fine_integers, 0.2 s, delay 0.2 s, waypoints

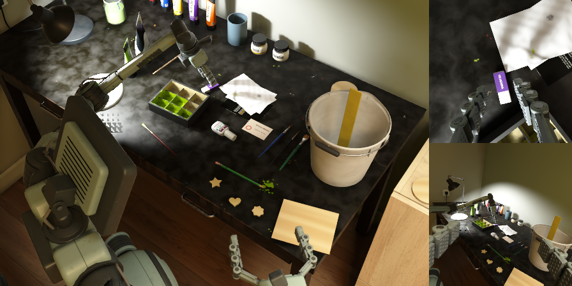R 390 -315 377, 38 92 -7, 92 -38 -4, 116. L 694 431 61, 36 1 -93, 1 -100 0, 44. Camera 56 -722 1274, 32 56 -76, 85 -52 -3
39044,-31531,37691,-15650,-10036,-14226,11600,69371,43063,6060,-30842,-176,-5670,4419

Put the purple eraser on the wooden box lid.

39049,-31524,37693,-15650,-10037,-14227,11600,69724,43039,3228,-30801,-555,-5647,3967
